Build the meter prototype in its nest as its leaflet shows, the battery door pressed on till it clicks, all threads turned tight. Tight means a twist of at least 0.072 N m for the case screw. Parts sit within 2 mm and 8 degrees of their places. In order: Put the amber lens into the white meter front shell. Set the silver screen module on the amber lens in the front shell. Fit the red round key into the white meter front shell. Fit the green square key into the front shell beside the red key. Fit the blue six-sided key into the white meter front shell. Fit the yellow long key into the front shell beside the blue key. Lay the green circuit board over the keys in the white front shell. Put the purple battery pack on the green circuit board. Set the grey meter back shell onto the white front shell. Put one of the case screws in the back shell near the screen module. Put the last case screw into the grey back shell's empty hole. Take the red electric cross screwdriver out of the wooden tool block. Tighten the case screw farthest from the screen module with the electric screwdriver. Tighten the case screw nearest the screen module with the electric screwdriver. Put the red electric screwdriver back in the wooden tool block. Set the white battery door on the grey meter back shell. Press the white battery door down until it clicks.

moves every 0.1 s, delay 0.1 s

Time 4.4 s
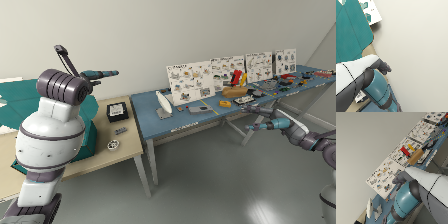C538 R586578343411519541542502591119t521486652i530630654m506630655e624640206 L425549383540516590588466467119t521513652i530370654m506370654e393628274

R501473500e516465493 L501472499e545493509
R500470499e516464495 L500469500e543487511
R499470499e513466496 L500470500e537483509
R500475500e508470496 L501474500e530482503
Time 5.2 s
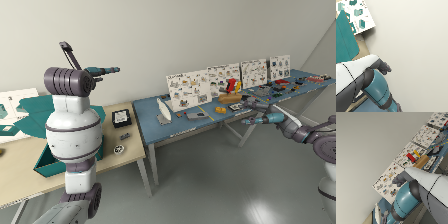C538 R586577351411518541542500591119t521486652i530630654m506630655e632635210 L425548390540515590588467466119t521513652i530370654m506370654e420636285

R500477500e505471496 L501476499e527477497
R500476500e506470496 L501477500e528476497
R500478499e505471495 L500478500e528476495
R500480499e505472494 L500481500e529476493
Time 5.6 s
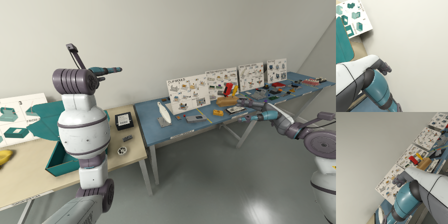C538 R585579357411518541542500591119t521486652i530630654m506630655e633635215 L424549396540514590588467466119t521513652i530370654m506370654e431638290

R500482500e506471494 L500483500e533476492
R501487501499500500500e506472493 L501489501499499500500e535477489
Re506475491 L502497502498499500500e535481486
R501503501498500500500e507482492 L501506503498500500500e532490490
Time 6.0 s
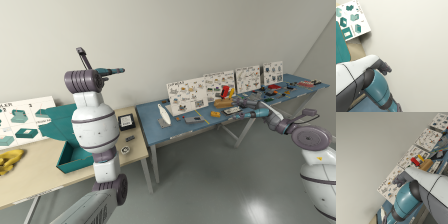C538 R585584367411518541542500591119t521486652i530630654m506630655e635634222 L424554406540515591588467467119t521514652i530370654m506370654e444639295

R499506500e506491495 L500508502e520498497
hold
hold
R500495500
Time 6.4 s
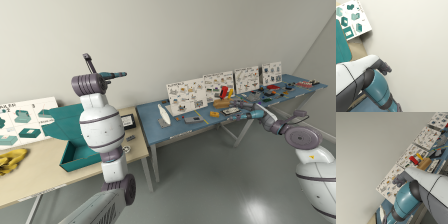C538 R585586368411519541542502591119t521486652i530630654m506630655e637633221 L424557407540516590588466467119t521514652i530370654m506370654e449640295

hold
B501499500
B502497501
B503495502
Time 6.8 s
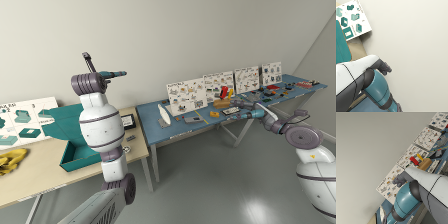C538 R585586368411519541542502591119t521486652i530630654m506630655e637633222 L424557407540516590588466467119t521514652i530370654m506370654e449640295

B505492503
B507490503
B508488503
B510486504
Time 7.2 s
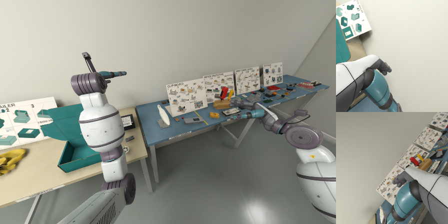C538 R585586368411519541542502591119t521486652i530630654m506630655e636633221 L424557407540516590588466467119t521514652i530370654m506370654e448640295

B511483505
B513481506
B514479507
B515477507
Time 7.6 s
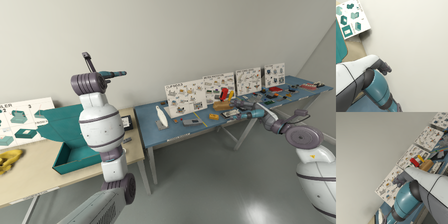C538 R585586368411519541542502591119t521486652i530630654m506630655e637633222 L424557407540516590588466467119t521514652i530370654m506370654e449640295

B516475508
B518474508
B520472509
B521470510
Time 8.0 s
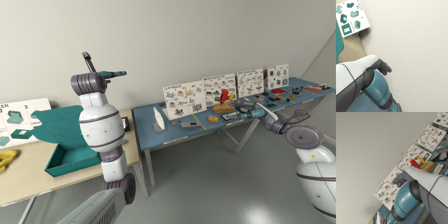C538 R585586368411519541542502591119t521486652i530630654m506630655e637633222 L424557407540516590588466467119t521514652i530370654m506370654e449640296

B521468510
L501500501 B522466510
B524465511
B525464512
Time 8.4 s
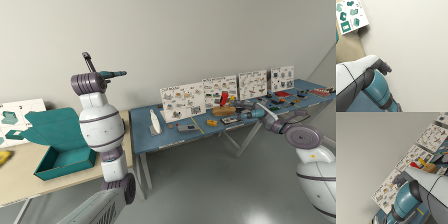C538 R585586368411519541542502591119t521486652i530630654m506630655e635633220 L424557407540516590588466467119t521514652i530370654m506370654e447640294

B525463512
B526462512
B527461512
B527460512
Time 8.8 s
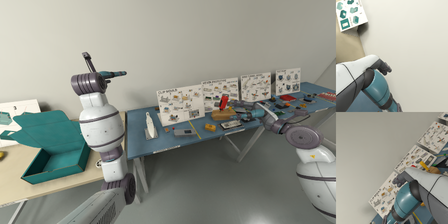C538 R585586368411519541542502591119t521486652i530630654m506630655e635633220 L424557407540516590588466467119t521514652i530370654m506370654e447640294

B528459513
B528458513
B529458513
B529458513
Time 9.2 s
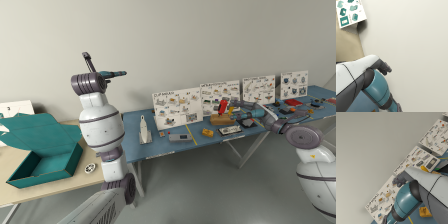C538 R585586368411519541542502591119t521486652i530630654m506630655e637633222 L424557407540516590588466467119t521514652i530370654m506370654e449640295

B529457514
B529457514
B529457514
B529458513
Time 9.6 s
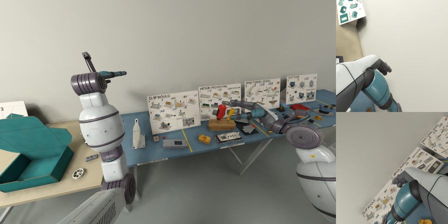C538 R585586368411519541542502591119t521486652i530630654m506630655e637633222 L424557407540516590588466467119t521514652i530370654m506370654e449640295

B529458513
B529458513
B528458513
B528459513
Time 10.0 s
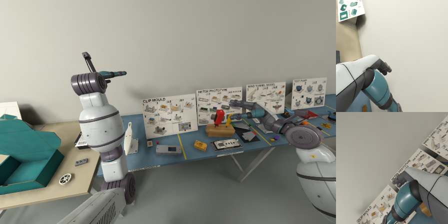C538 R585586368411519541542502591119t521486652i530630654m506630655e637633222 L424557407540516590588466467119t521514652i530370654m506370654e449640295

B527460513
B527461512
B526462512
B525463512
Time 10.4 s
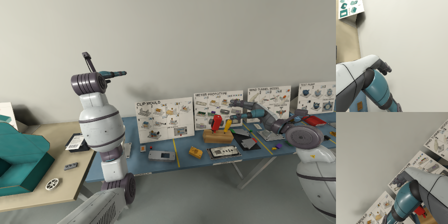C538 R585586368411519541542502591119t521486652i530630654m506630655e635633220 L424557407540516590588466467119t521514652i530370654m506370654e447640294

B524464512
B523465511
B523467510
B522469509
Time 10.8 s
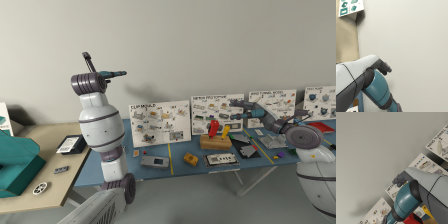C538 R585586368411519541542502591119t521486652i530630654m506630655e635633220 L424557407540516590588466467119t521514652i530370654m506370654e447640294

B520470509
B519472509
B518474509
B516476508
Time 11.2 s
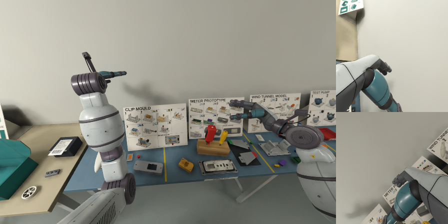C538 R585586368411519541542502591119t521486652i530630654m506630655e635633220 L424557407540516590588466467119t521514652i530370654m506370654e447640294

B515477507
B514479506
B513481506
B511484505
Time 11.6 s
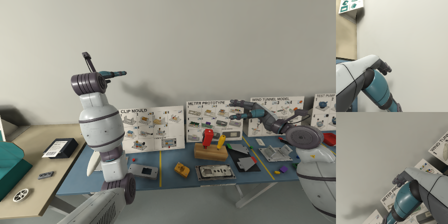C538 R585586368411519541542502591119t521486652i530630654m506630655e637633221 L424557407540516590588466467119t521514652i530370654m506370654e448640295

B509486504
B507489503
B506491503
B505493503
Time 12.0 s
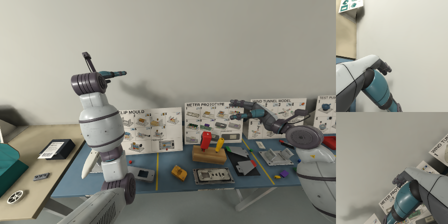C538 R585586368411519541542502591119t521486652i530630654m506630655e637633222 L424557407540516590588466467119t521514652i530370654m506370654e448640295

B504495502
B502497501
hold
hold
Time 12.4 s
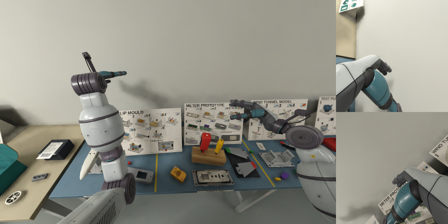C538 R585586368411519541542502591119t521486652i530630654m506630655e637633221 L424557407540516590588466467119t521514652i530370654m506370654e448640295

hold
Li499500500m500502500
Li497500500m500524498
Li494500500m500554482
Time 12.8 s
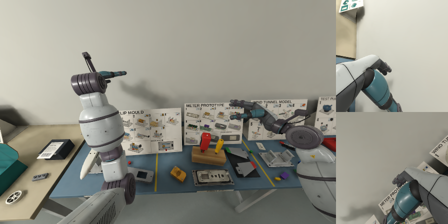C538 R585586368411519541542502591119t521486652i530630654m506630655e637633222 L424557407540516590588466467119t521514652i529370654m506377654e449640295

Li493500499m502566454
Lm503548449
Lm502521463
hold
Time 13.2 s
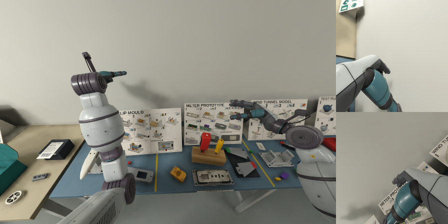C538 R585586368411519541542502591119t521486652i530630654m506630655e637633222 L424557407540516590588466467084t521514652i522374654m508445602e449640295

Lm500502492
Lm500500494
hold
L502497501500501501500
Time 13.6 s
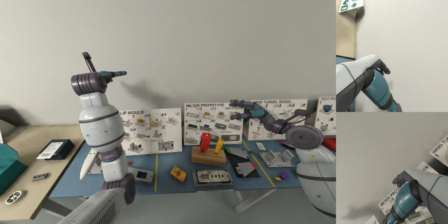C538 R585586368411519541542502591119t521486652i530630654m506630655e637633222 L424557407540516590588466467083t521514652i522374654m508446593e449640295

L505492502501502502500e494497504
L509486503502503503500e490495506
L512482503502504504500e486493508
L515476503502505505500e483490511
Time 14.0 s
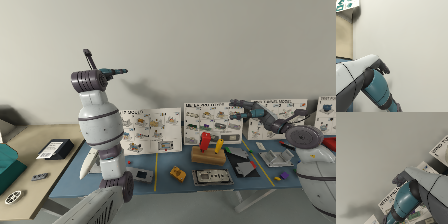C538 R585586368411519541542502591119t521486652i530630654m506630655e637633222 L427552408543516589588471463083t521514652i522374654m508446593e445638297

L519473504503506507500e479487513
L522470504503507509500e476485514
L525469504503508510500e472482515
L527467502503508510500e469479516
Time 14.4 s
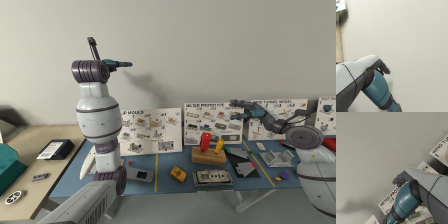C538 R585586367411519541542502591119t521486652i530630654m506630655e637633221 L435542410548518586587481455083t521514652i522374654m508446593e439634302

L528469501502509512500e466477515
L529470500502509513500e463473516
L530472500501509514500e460470515
L529478499500509515500e458468513
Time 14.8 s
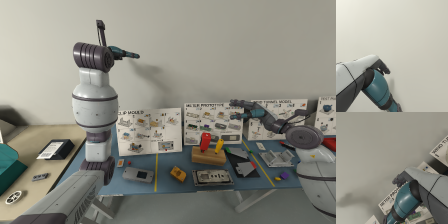C538 R585586368411519541542502591119t521486652i530630654m506630655e637633222 L449529410554526580583499444083t521514652i522375654m508446593e421621310

L527480498500509516500e457465512
L523486498498508517500e456463509
L519492498497508517500e455461507
L516496497496508518500e454458504
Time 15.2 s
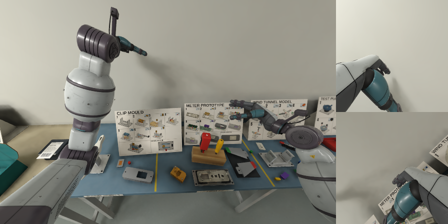C538 R585586368411518541542502591119t521486652i530630654m506630655e637633222 L459523409554540574575517436083t521514652i522375654m508446593e404606314

L513505497495508519500e454458500
L511511496493509521500e455456497
L508519495491510523500e456456494
L503527493489511524500e457456491
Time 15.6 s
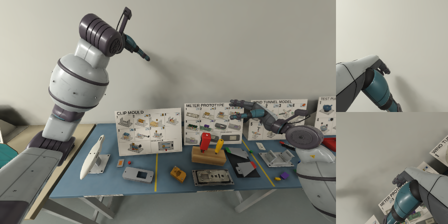C538 R585586368411519541542502591119t521486652i530630654m506630655e637633222 L464529407546562563560531426083t521514652i522375654m508446593e386589314

L496532492488511524500e458458487
L488534491487510523500e460459484
L480535489486509521500e463460481
L474536488485508519500e465463479
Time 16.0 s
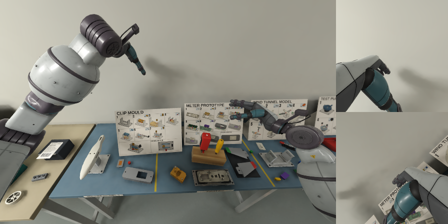C538 R585586368411519541542502591119t521486652i530630654m506630655e637633222 L459544403529584545539533414083t521514652i522375654m508446593e370572307

L469534487485507516500e468466478
L466533486485505514500e471469477
L464530485486504512500e474472476
L464526484486503510500e476474476
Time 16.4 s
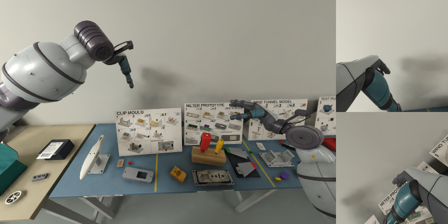C538 R585586367411519541542502591119t521486652i530630654m506630655e637633221 L447557397515595528527523407083t521514652i522375654m508446593e360562300

L465525484487503508500e480478478
L468522484488502507500e482482479
L471518485490502506500e485485481
L474515486491502504500e487487483
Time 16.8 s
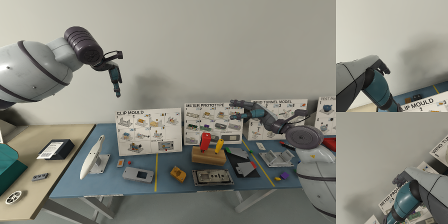C538 R585586368411518541542502591119t521486652i530630654m506630655e637633222 L431568389503600509521508403083t521514652i522375654m508446593e350552289

L478514488492501503500e489490485
L482510490493500502500e492492488
L487506492495500502500e495494492
L491506495e496497494
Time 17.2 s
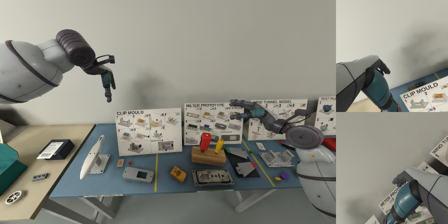C538 R585586368411519541542502591119t521486652i530630654m506630655e637633222 L424572385500600500520500402083t521514652i522375654m508446593e346549284

hold
L499499500
hold
L500500500499500500500
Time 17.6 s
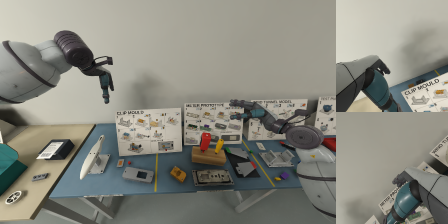C538 R585586368411519541542502591119t521486652i530630654m506630655e637633222 L422573384499600499520499402083t521514652i522375654m508446593e346548283

hold
hold
R499500500500500501500
R497499500499499502500
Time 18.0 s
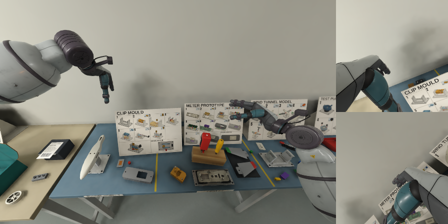C538 R585586368410518541542502591119t521486652i530630654m506630655e637633222 L422573384499600498520498402083t521514652i522375654m508446593e346548283

R494497501499498504500
R492495501499497506500e502498504
R489495501498497508500e503497504
R488494501497496510500e503497506
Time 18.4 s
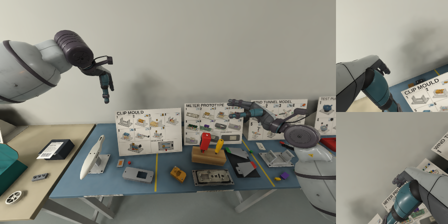C538 R582584368408512537538507592119t521486652i530630654m506630655e637632223 L422573384499600498520498402083t521514652i522375654m508446593e346548283

R486492502497495512500e502498508
R484490502496494513500e502498509
R482487502495494515500e502497510
R481486502494493517500e502497511
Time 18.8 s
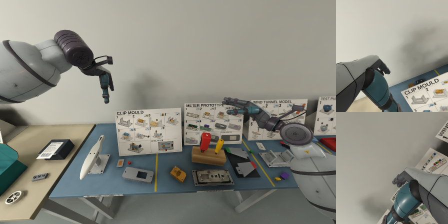C538 R576580368405499531530517594119t521486652i530630654m506630655e638632226 L422573384499600498520498402083t521514652i522375654m508446593e346548283

R481484502494493520500e502497512
R480481503492492522500e502497514
R479479503491491524500e502497516
R478474504489491526500e501497518
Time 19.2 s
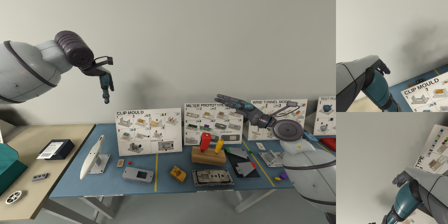C538 R567570369407470520509534593119t521486652i530630654m506630655e639630233 L422573384499600498520498402083t521514652i522375654m508446593e346548283

R478474504487490528500e501497519
R479470505485489530500e501496521
R480470507483488532500e500495523
R480470508481487534500e500495524
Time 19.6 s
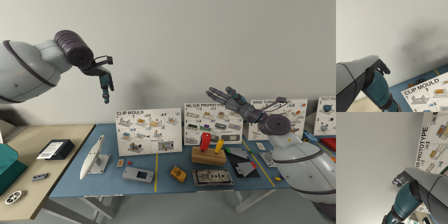C538 R559557371424437517477550583119t521486652i530630654m506630655e639629241 L422573384499600498520498402083t521514652i522375654m508446593e346548283

R480471510478485535500e499494525
R481476512475484535500e499493526
R481477515473483535500e500491528
R479485517470482535500e500490528
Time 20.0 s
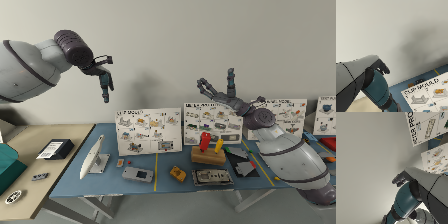C538 R553546376454415527439552560119t521486652i530630654m506630655e639627250 L422573384499600498520498402083t521514652i522375654m508446593e346548283

R478489518468481535500e500488528
R475494519466480534500
R472501520463480533500
R469507519461480533500
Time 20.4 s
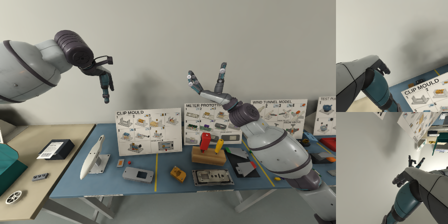C538 R543543386488423563404525512119t521486652i530630654m506630655e637622264 L422573384499600498520498402083t521514652i522375654m508446593e346548283

R466512518459480532500
R464517517458481530500
R463520516458483528500
R463521514458486526500
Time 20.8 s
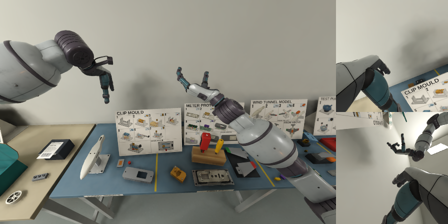C538 R531550394493460591402484486119t521486652i530630654m506630655e636618273 L422573384499600498520498402083t521514652i522375654m508446593e346548283

R463522513459489524500e495479533
R464521511460491522500e494478534
R466520509461493520500e492478533
R467519507462496518500e490477533
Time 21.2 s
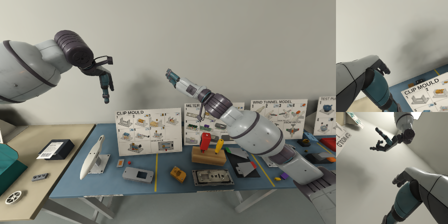C538 R515561399484512598417445494119t521486652i530630654m506630655e633611286 L422573384499600498520498402083t521514652i522375654m508446593e346548283

R467518504463498515500e488476533
R467519500464499513500e487476532
R468518496465500511500e487475531
R470516492466502510500e487474530
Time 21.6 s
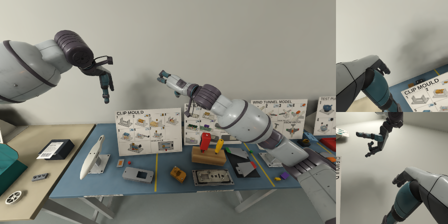C538 R499572399474559576432433529119t521486652i530630654m506630655e626600303 L422573384499600498520498402083t521514652i522375654m508446593e346548283

R472516488467503508500e486473528 L500500500
R475516486468504505500e486472527
R478514484469505503500e486471526
R482513481470507502500e486470524
